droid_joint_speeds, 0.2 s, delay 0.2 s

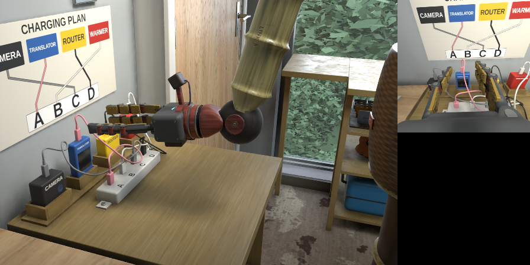R joints -39 53 32 77 -135 70 -13, 756 349 156, 99 -6 -13, -6 -100 0, 63. Torso joints 316. Base. Camera 378 1036 457, 24 -89 -39, -96 -26 1

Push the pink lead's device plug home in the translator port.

[-0.11, -0.61, -0.04, 0.53, 0.28, -0.52, -0.21, 0.50, 0.000, 0.000, 0.000, 0.00]
